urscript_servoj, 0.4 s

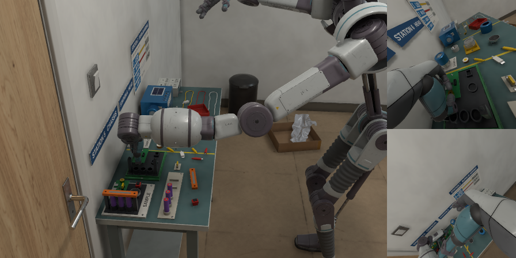R joints 105 36 -59 133 -126 100 -25, 604 25 1372, 46 73 -51, 70 -65 -30, 119, tips 21 -14 152, 30 130 154, 6 130 155. L joints 71 19 -14 40 58 -84 -79, 881 300 837, -1 1 -100, -31 95 1, 4, tips 24 -40 133, 27 -74 136, 9 -55 80. Torso joints 517. Base. Camera 504 1614 1807, 10 -85 -52, -99 -11 -1
servoj([1.8314, 0.6306, -1.0384, 2.3225, -2.1944, 1.7522, -0.4348]) # right
rq_move(0) # right
set_thumb([0.021, -0.014, 0.152]) # right
set_index([0.030, 0.130, 0.154]) # right
set_middle([0.006, 0.130, 0.155]) # right
servoj([1.2361, 0.3254, -0.2456, 0.6909, 1.0113, -1.4730, -1.3808]) # left
rq_move(246) # left
set_thumb([0.024, -0.040, 0.133]) # left
set_index([0.027, -0.074, 0.136]) # left
set_middle([0.009, -0.055, 0.080]) # left
set_torso([0.517])
set_base([0.000, 0.000, 0.0000])

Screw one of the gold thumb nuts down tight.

servoj([1.8320, 0.6288, -1.0396, 2.3219, -2.1955, 1.7534, -0.4339]) # right
servoj([0.9711, 0.2523, -0.0176, 1.1526, 0.5763, -1.2867, -0.6026]) # left
rq_move(228) # left
set_thumb([0.024, -0.036, 0.133]) # left
set_index([0.026, -0.079, 0.135]) # left
set_middle([0.008, -0.054, 0.089]) # left
set_base([0.000, 0.000, 0.0001])
